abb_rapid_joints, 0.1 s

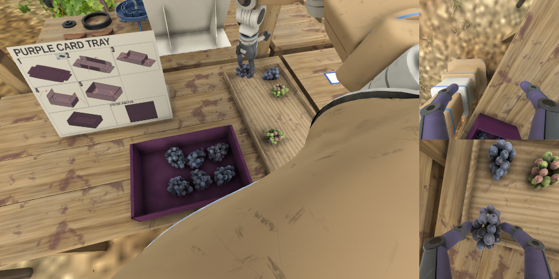R joints 97 48 -124 58 -66 7 -60, 449 -557 86, 6 -19 -98, -96 27 -11, 49, tips 0 -38 146, 0 28 147. L joints 125 51 -122 132 -73 13 -13, 301 321 191, 0 0 -100, 100 2 0, 111, tips 0 64 146, 0 -63 147. Torso joints 551. Base. Head -40 59. Camera 70 -45 584, 38 -33 -86, -65 -76 0
T_ROB_R: MoveAbsJ [96.6,47.5,-123.7,57.8,-65.8,7.0,-60.5], vmax, fine, tool0;
T_ROB_R: g_MoveTo 49.3;
T_ROB_R: Set_thumb [0.0,-37.5,145.6];
T_ROB_R: Set_index [0.0,28.4,146.6];
T_ROB_L: MoveAbsJ [125.1,51.2,-122.1,131.5,-73.2,12.8,-12.6], vmax, fine, tool0;
T_ROB_L: g_MoveTo 110.6;
T_ROB_L: Set_thumb [0.0,64.0,146.3];
T_ROB_L: Set_index [0.0,-63.2,146.8];
Set_torso [551.4];
Set_base [0.0,0.0,0.0];
Set_head [-40.3,59.5];

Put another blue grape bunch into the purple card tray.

T_ROB_R: MoveAbsJ [102.5,49.9,-119.3,73.5,-73.7,2.1,-50.5], vmax, fine, tool0;
T_ROB_R: g_MoveTo 33.9;
T_ROB_R: Set_thumb [0.0,-29.5,144.6];
T_ROB_R: Set_index [0.0,18.6,143.6];
T_ROB_L: MoveAbsJ [125.1,51.2,-122.1,131.4,-73.2,12.8,-12.7], vmax, fine, tool0;
T_ROB_L: g_MoveTo 111.0;
T_ROB_L: Set_thumb [0.0,63.7,146.8];
T_ROB_L: Set_index [0.0,-63.3,146.8];
